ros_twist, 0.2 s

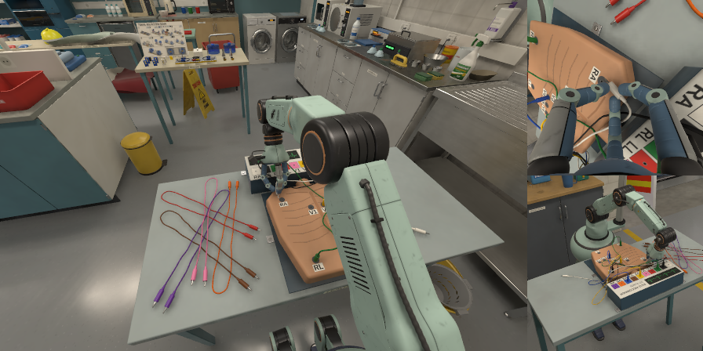R 471 49 78, -52 2 -85, 85 -3 -52, 14, tips 0 -18 146, 13 7 145, -11 6 145. Base. Head -13 46. Camera 56 192 587, 68 -16 -72, -22 -97 0

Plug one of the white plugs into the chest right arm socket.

twist: {linear: {x: 0.000, y: 0.000, z: 0.000}, angular: {x: 0.00, y: 0.00, z: 0.00}}
gripper: {position: 0.000}
thumb: {thumb_x: 0.000, thumb_y: 0.000, thumb_z: 0.000}
index: {index_x: 0.000, index_y: 0.000, index_z: 0.000}
middle: {middle_x: 0.021, middle_y: -0.014, middle_z: -0.012}
cmd_vel: {linear: {x: 0.000, y: 0.000}, angular: {z: 0.00}}
head: {pan: 0.00, tilt: 0.00}
